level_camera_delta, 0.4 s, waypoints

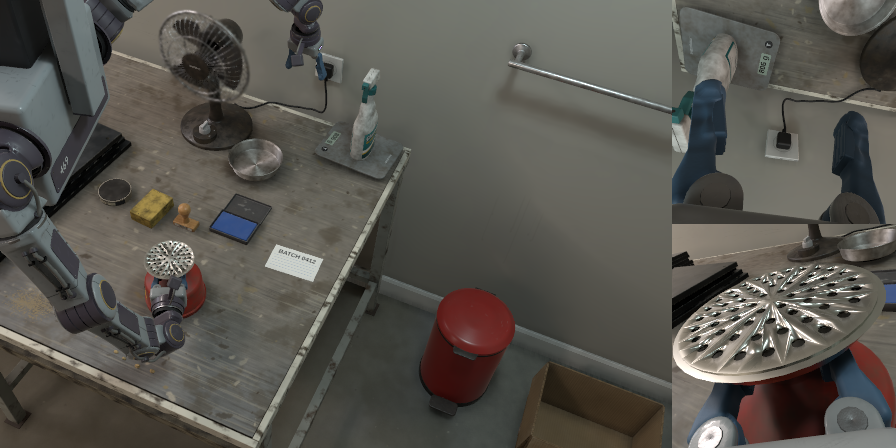R -279 1207 909, -10 -1 99, 99 0 10, 31. L -1 958 1334, 5 99 11, -90 0 43, 72. Base. Camera 1322, 6 75 66, 100 -7 0

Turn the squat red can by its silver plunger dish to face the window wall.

R501500501499501500540 L500500500501500500500 B501501500
